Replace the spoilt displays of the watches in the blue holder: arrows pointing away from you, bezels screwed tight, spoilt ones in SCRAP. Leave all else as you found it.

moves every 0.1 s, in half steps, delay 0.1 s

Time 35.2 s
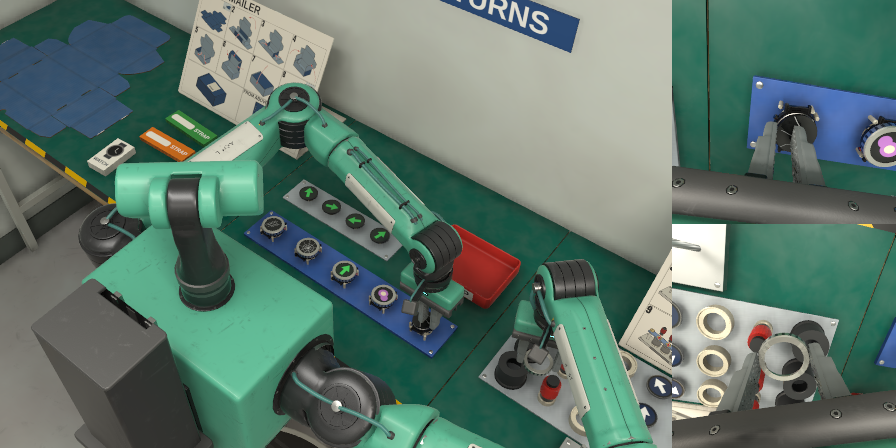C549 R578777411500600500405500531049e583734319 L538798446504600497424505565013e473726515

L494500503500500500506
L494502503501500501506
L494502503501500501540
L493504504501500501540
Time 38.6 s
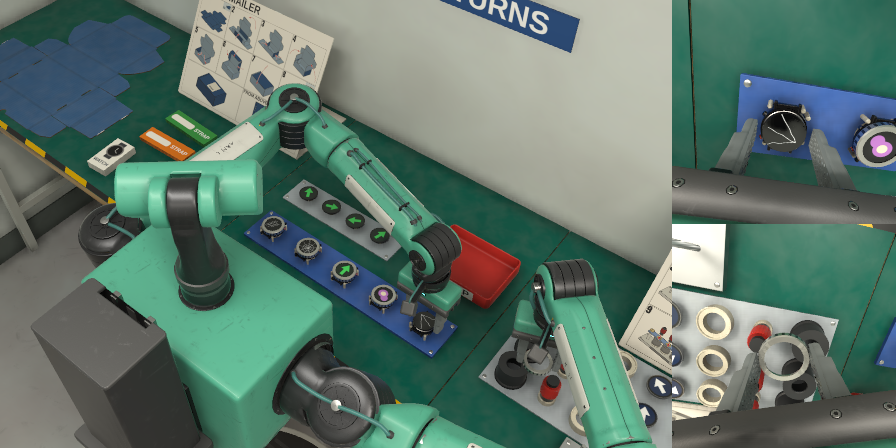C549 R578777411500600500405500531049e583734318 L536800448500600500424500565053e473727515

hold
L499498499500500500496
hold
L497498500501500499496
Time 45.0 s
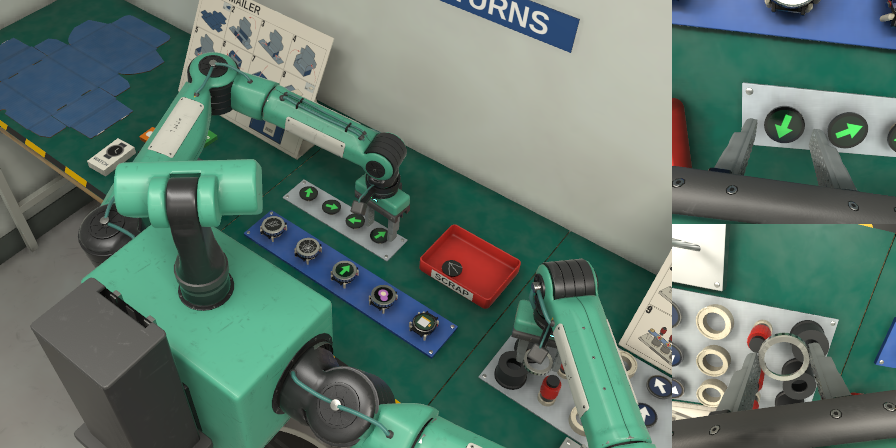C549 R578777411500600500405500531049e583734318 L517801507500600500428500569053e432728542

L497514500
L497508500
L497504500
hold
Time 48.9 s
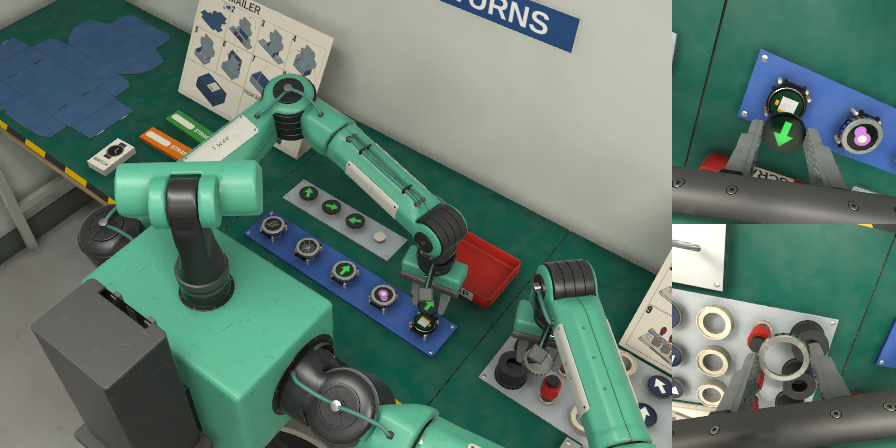C549 R578777411500600500405500531049e583734318 L537793450500600500411500545042e472722515

L490526485
L491524489e508508494
L494518494
L497514497
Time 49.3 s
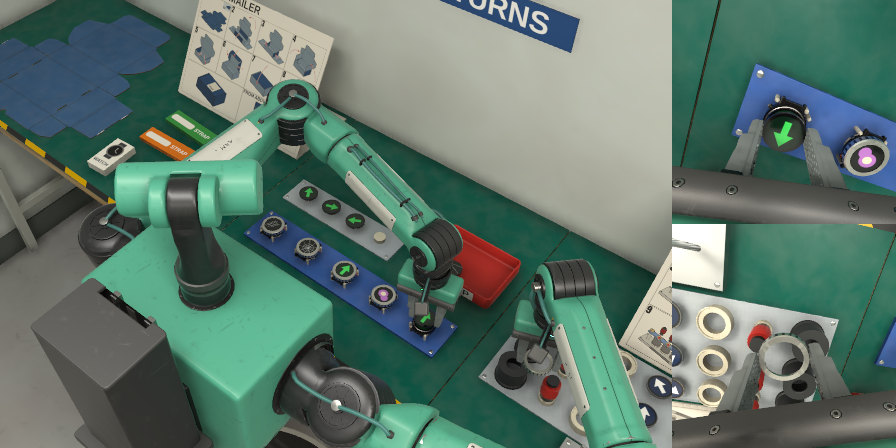C549 R578777411500600500405500531049e583734318 L536798448500600500411500545042e473724514

L497510500
L497506500
L497502500
hold
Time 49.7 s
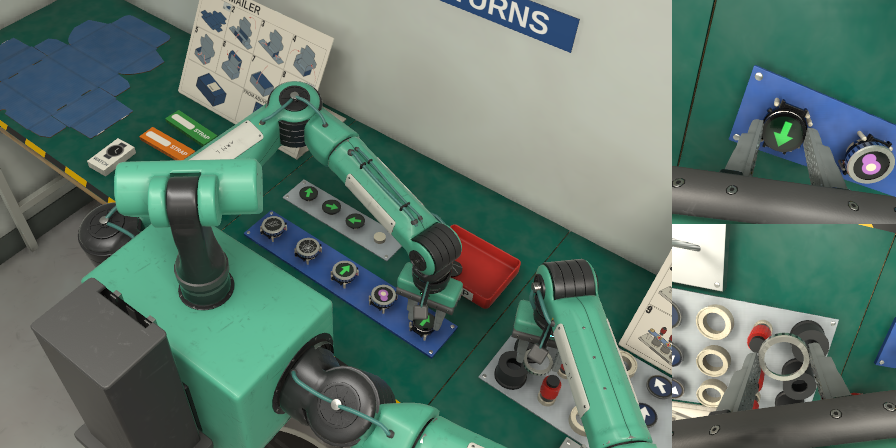C549 R578777411500600500405500531049e583734318 L536800448500600500411500545042e473725514

hold
L497500500500500500511
hold
hold
hold
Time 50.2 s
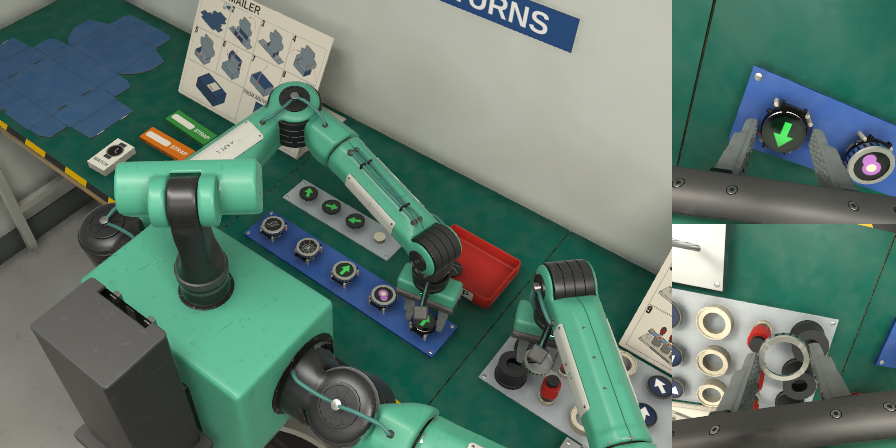C549 R578777411500600500405500531049e583734318 L536800448500600500411500545053e473725514

R490496504500496500500 L499494499
R479496516500488500500 L499486499
R457498534499480499500 L490476504
R431498555500470500500 L479468516500502500500
R413500571500464500500 L456456535500506500500
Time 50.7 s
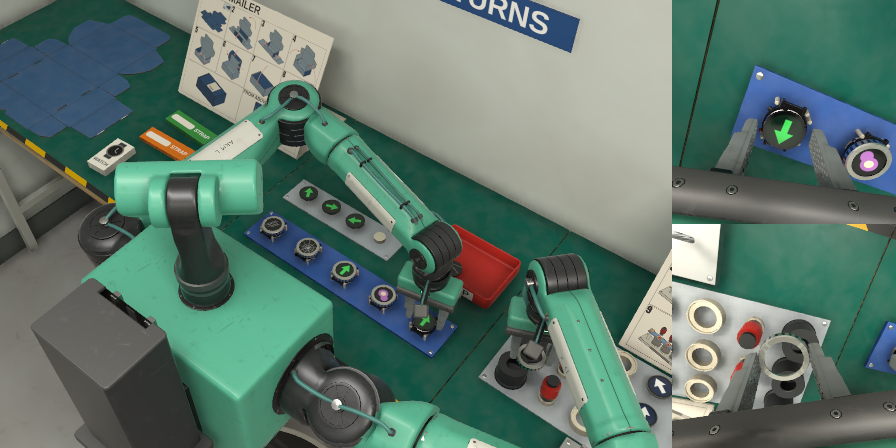C549 R572777416500600500402500521049e587729327 L535797449500600500411500545053e471723516

R407502577500462500500e535452608 L429442557500508500500
R407508577501462501500e528452615 L410432572500508500500e405454565
R407516574501462501500e521458623 L404428575500508500500e395456563
R407532572501464501500e516470631 L404436575501510501500
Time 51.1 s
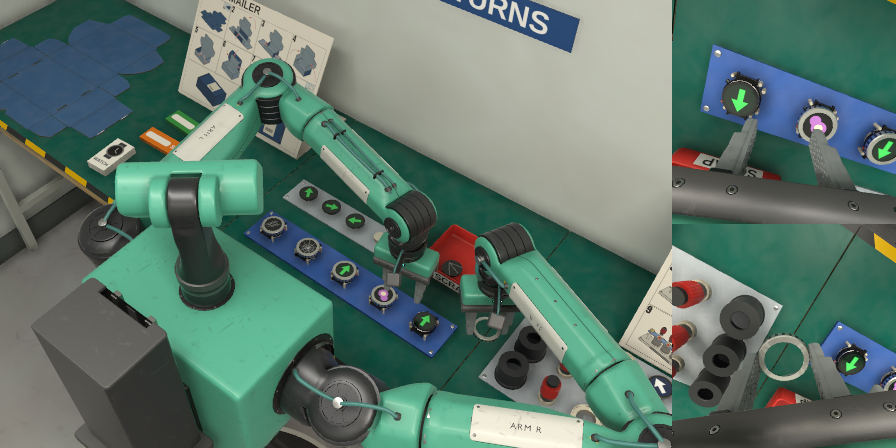C549 R554778432500600500400500494049e594719351 L520785461501600500414501550053e453715529

R407554574501464501500e511486643 L407458574501510501500
R421564566501462501500e505502629 L406478576500508503500
R445558547501462501500 L406488576499508501500
R469542523503466500500 L406492573499510501500
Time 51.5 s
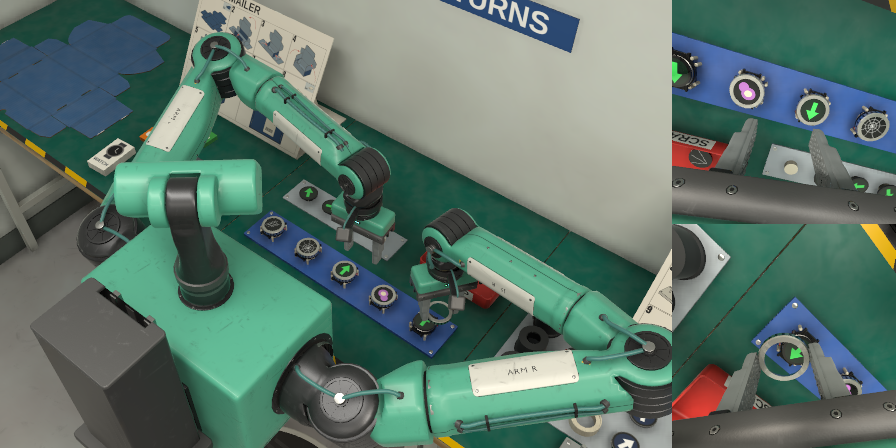C549 R537790446500600499406500467049e595718377 L501777477501600500417500556053e429713540

R486528506501474499500 L404496572501510501500
R496516499500484500500 L406498573501510501500
L406500576500510500500e367518512
L420500564499508501500
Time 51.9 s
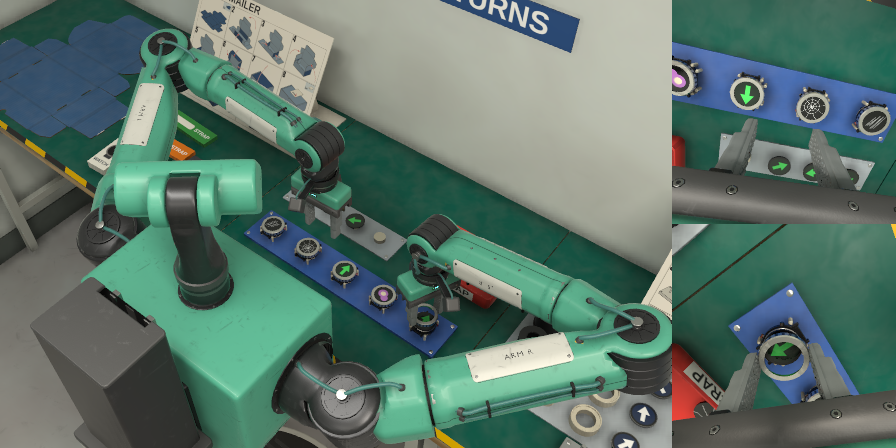C549 R534795448500600500412500452049e595720380 L482777493501600500421500562053e401717545

L443500542500506503500
L469500523
L489500509501502501500
L497498500
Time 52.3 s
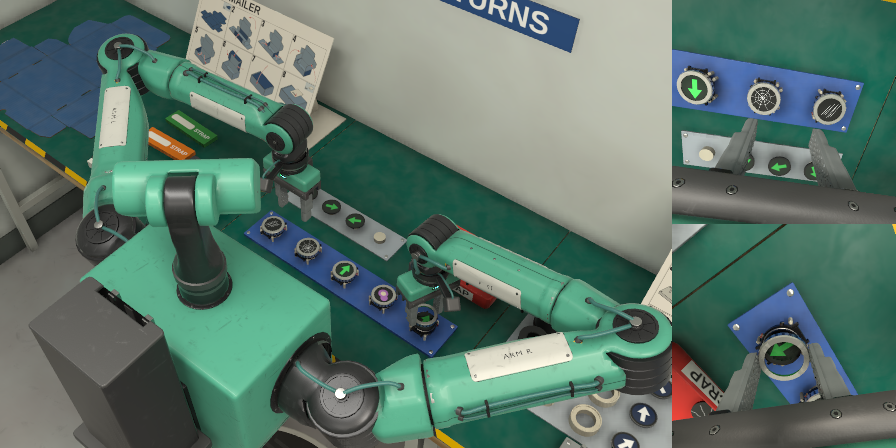C549 R534795448500600500412500452049e595720380 L472777502500600500424500565053e390719545

hold
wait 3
R500500497 L500500497
hold
hold
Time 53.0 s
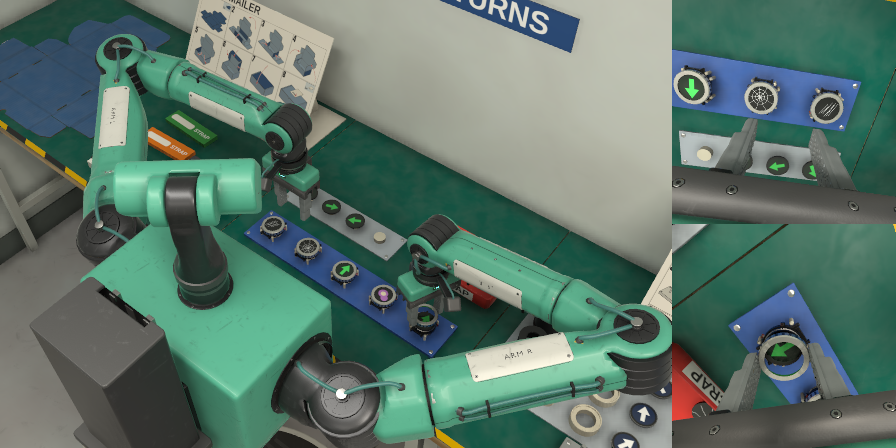C549 R534795448500600500412500452049e595720380 L472777502500600500424500565053e390719545

hold
R500510500
R500520500
R499522499
R499516499
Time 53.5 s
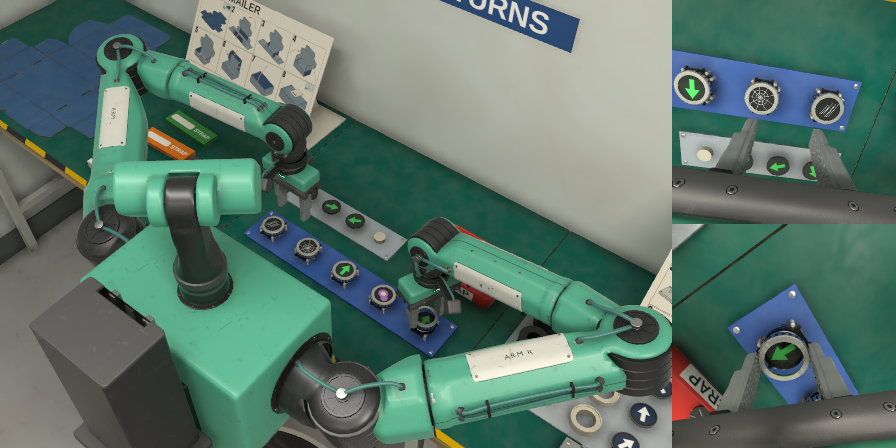C549 R535798448500600500412500452049e595722381 L472777502500600500424500565053e390719545

R499508499
R499504499501502499500
R499502499501518499500
R499500499500540500500
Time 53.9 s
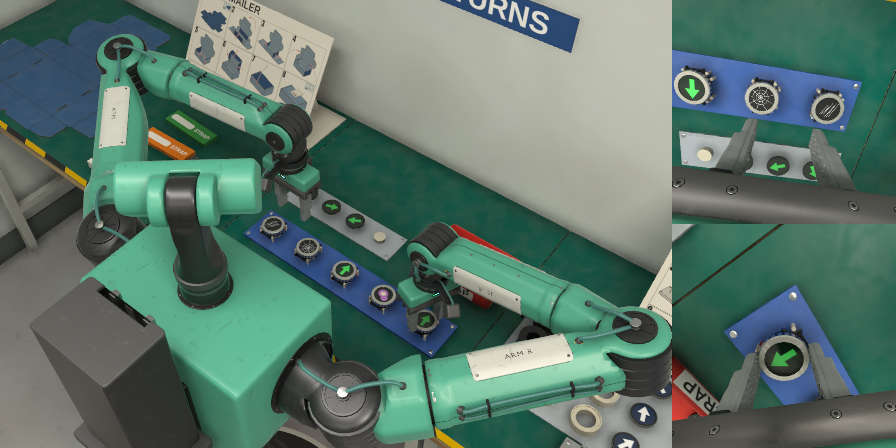C549 R535800448500600500411500454049e595723381 L472777502500600500424500565053e390719545

R499500499500576500500e499498504
R499500499500604500500
R499500499500618500500e500496500
R499500499500620500500
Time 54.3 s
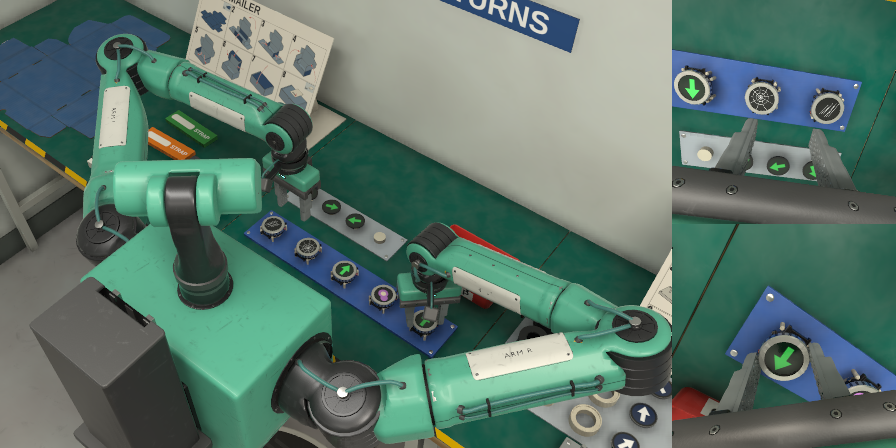C549 R535800448500600500401500512049e595723381 L472777502500600500424500565053e390719545

R499500499500622500500e500496500
R499500499500622500500
R499500499500622500500
R500500500500620500500e500500503
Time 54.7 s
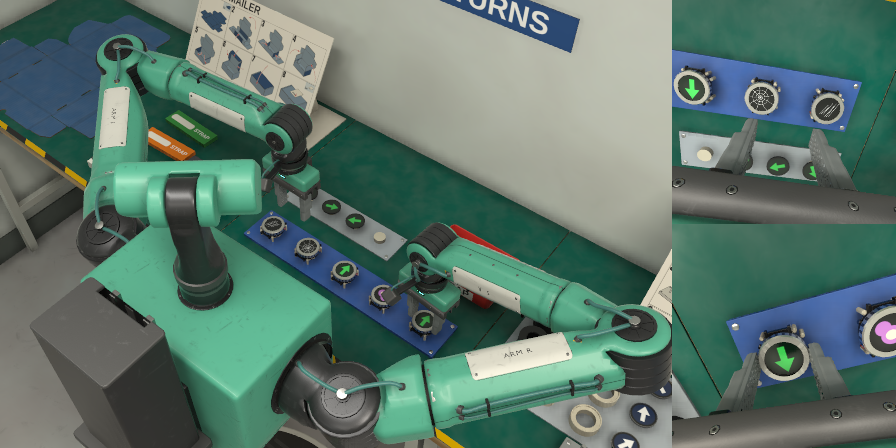C549 R535800448500600500446500584049e595723381 L472777502500600500424500565053e390719545

R500500500500620500500
R500500500500622500500
R499500499501622499500e500496500
R499500499501622499500
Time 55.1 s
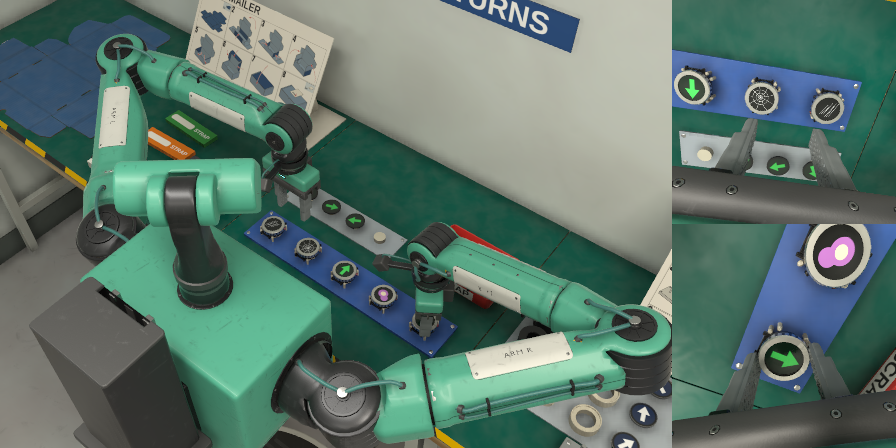C549 R535800448500600500531500595049e595722381 L472777502500600500424500565053e390719545

R499500499500620500500
R499500499500620500500e500500503
R499500499500622500500
R499500499500622500500e500496500
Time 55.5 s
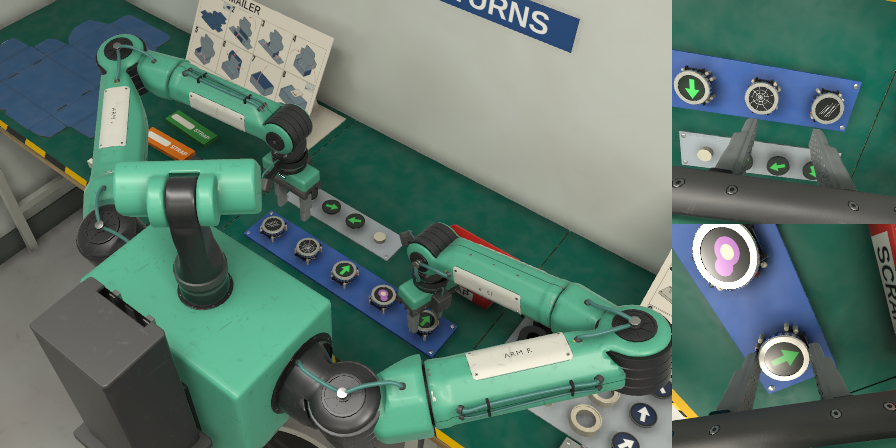C549 R535800448500600500593500537049e595722381 L472777502500600500424500565053e390719545

R499500499500622500500
R499500499500620500500
R499500499500620500500e500498503
R500500497500622500500
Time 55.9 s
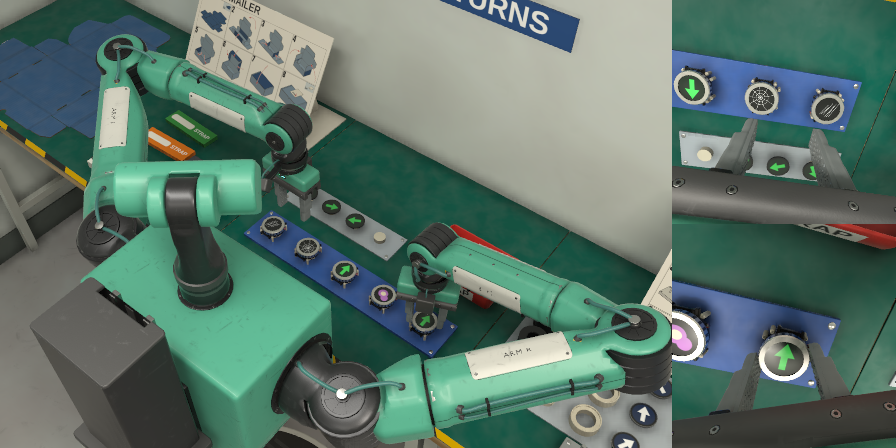C549 R535800448500600500588500452049e595722381 L472777502500600500424500565053e390719545

R499500499500622500500e499498504
R499500499500622500500
R499500499500622500500e497498506
R499500499500616500500
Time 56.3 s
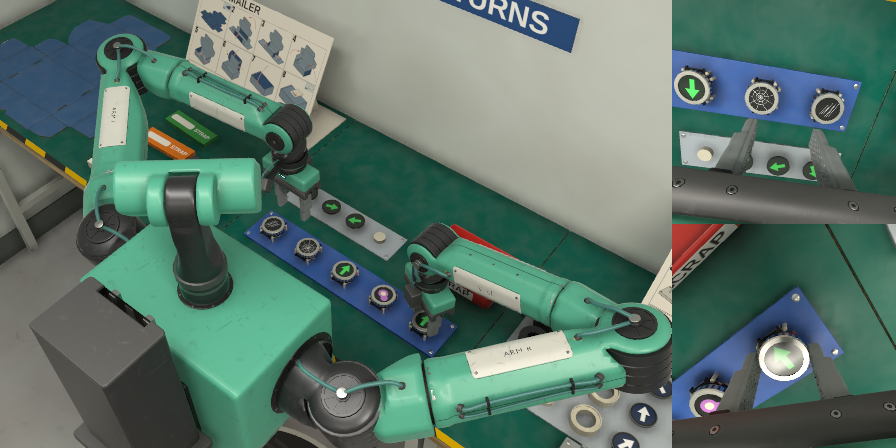C549 R535800448500600500519500402049e595721381 L472777502500600500424500565053e390719545

R499500499500596500500
R499500499500570500500e499498504
R499500499500538500500
R499500499500514500500
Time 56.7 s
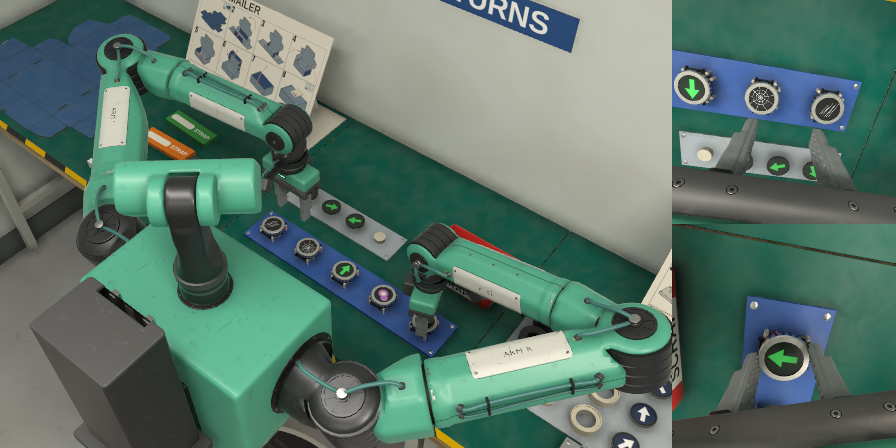C549 R535800448500600500458500409049e595720382 L472777502500600500424500565053e390719545

hold
hold
R499500499500500500510
R499500499500500500508
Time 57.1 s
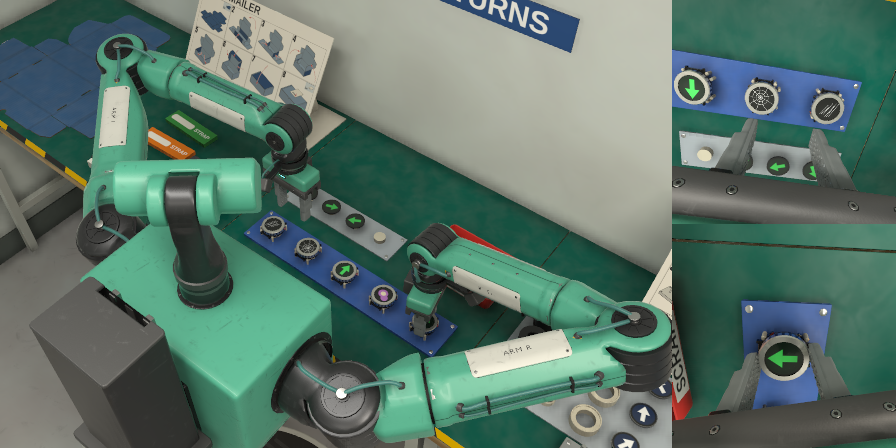C549 R535800448500600500455500411050e595721382 L472777502500600500424500565053e390719545

hold
hold
R499498499500492500500
R499498499500450500500
